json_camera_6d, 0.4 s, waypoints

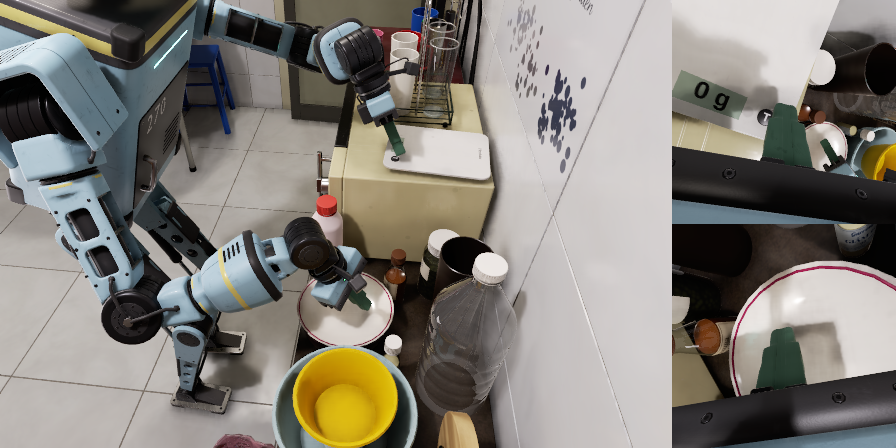R 56 158 937, 51 60 61, -47 79 -39, 0. L 129 -155 959, 42 82 40, 0 44 -90, 0. Camera 850, 0 -73 -69
{"right": {"position": [0.056, 0.158, 0.937], "rotation": [0.716, 0.089, -0.692, -0.472, 0.793, -0.386], "gripper": 0.000}, "left": {"position": [0.129, -0.155, 0.959], "rotation": [0.907, -0.376, -0.188, -0.004, 0.439, -0.898], "gripper": 0.000}}

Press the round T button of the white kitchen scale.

{"right": {"position": [0.056, 0.158, 0.937], "rotation": [0.716, 0.089, -0.692, -0.472, 0.793, -0.386], "gripper": 0.000}, "left": {"position": [0.128, -0.149, 0.967], "rotation": [0.907, -0.376, -0.188, -0.003, 0.440, -0.898], "gripper": 0.000}}
